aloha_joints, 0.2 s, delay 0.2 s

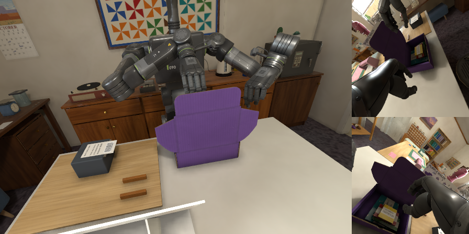R joints 77 15 -64 116 33 -112 75, 460 -4 233, 21 0 -98, 98 -2 21, 35, tips 15 21 124, 21 71 126, 4 71 125, -13 71 122, -27 73 109. L joints 47 39 -20 103 80 -99 -29, 452 211 165, 0 0 -100, -35 94 0, 14, tips 15 -27 125, 15 -67 125, 6 -43 74, -10 -40 66, -21 -39 60. Torso joints 338. Base. Camera 976 -146 458, -87 9 -49, 16 98 -10
[0.824, 0.674, -0.342, 1.799, 1.401, -1.725, -0.505, 0.14, 0.015, -0.027, 0.125, 0.015, -0.067, 0.125, 0.006, -0.043, 0.074, -0.010, -0.040, 0.066, -0.021, -0.039, 0.060, 1.346, 0.264, -1.117, 2.021, 0.579, -1.958, 1.305, 0.36, 0.015, 0.021, 0.124, 0.021, 0.071, 0.126, 0.004, 0.071, 0.125, -0.013, 0.071, 0.122, -0.027, 0.073, 0.109, 0.338, 0.000, 0.000, 0.000]

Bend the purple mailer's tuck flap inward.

[0.820, 0.674, -0.343, 1.799, 1.399, -1.722, -0.508, 0.14, 0.015, -0.027, 0.125, 0.015, -0.067, 0.125, 0.007, -0.043, 0.073, -0.010, -0.040, 0.065, -0.021, -0.039, 0.059, 1.624, 0.309, -1.254, 1.876, 0.703, -1.769, 1.345, 0.33, 0.015, 0.023, 0.124, 0.021, 0.070, 0.125, 0.003, 0.070, 0.125, -0.013, 0.071, 0.122, -0.027, 0.073, 0.109, 0.340, 0.000, 0.000, 0.000]
